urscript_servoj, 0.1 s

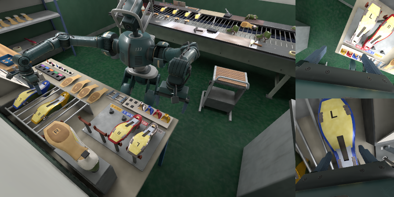R joints 112 52 -121 54 107 -80 9, 570 -501 947, 14 -2 -99, -21 -98 -1, 84. L joints 133 38 -128 52 121 -104 6, 534 393 1127, 0 0 -100, 0 -100 0, 110. Torso joints 316. Base. Camera 969 433 1620, -65 -22 -72, -35 94 3
servoj([1.9576, 0.9152, -2.1054, 0.9379, 1.8734, -1.3907, 0.1650]) # right
rq_move(60) # right
servoj([2.3146, 0.6632, -2.2308, 0.9009, 2.1049, -1.8086, 0.1102]) # left
rq_move(0) # left
set_torso([0.316])
set_base([0.000, 0.000, 0.0000])

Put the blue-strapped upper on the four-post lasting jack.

servoj([1.9351, 0.9180, -2.1009, 0.9428, 1.8692, -1.3682, 0.1688]) # right
servoj([2.3152, 0.6641, -2.2310, 0.9021, 2.1048, -1.8085, 0.1103]) # left
